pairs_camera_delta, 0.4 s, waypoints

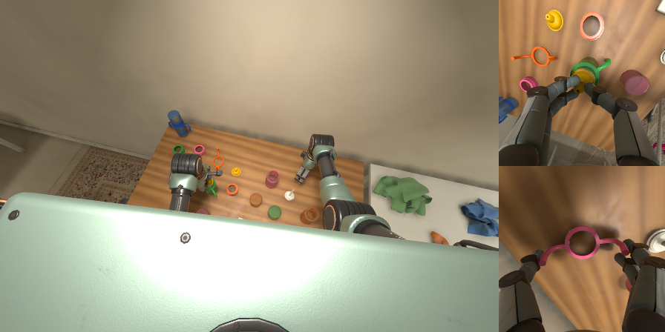R 260 18 911, -1 42 91, -54 76 -36, 111, tips 0 -66 146, 12 67 146, -12 59 148. L -175 58 781, 2 26 97, -1 97 -26, 6, tips 0 12 145, 12 -11 146, -12 -12 147. Base. Camera 874, 0 -42 -91

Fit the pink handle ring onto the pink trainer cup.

R: position x=-30 y=-13 z=-50 rotation rx=-1.5 ry=-9.9 rz=+17.1 grip=-14 thumb thumb_x=+0 thumb_y=+5 thumb_z=+1 index index_x=+0 index_y=-7 index_z=+2 middle middle_x=+0 middle_y=+0 middle_z=+0 | L: position x=-1 y=+0 z=-3 rotation rx=-0.6 ry=+0.0 rz=+0.0 grip=+19 thumb thumb_x=+0 thumb_y=+12 thumb_z=+0 index index_x=+0 index_y=-12 index_z=+0 middle middle_x=+0 middle_y=-12 middle_z=+0 | base forward=+0 left=+0 turn_left=+0.0
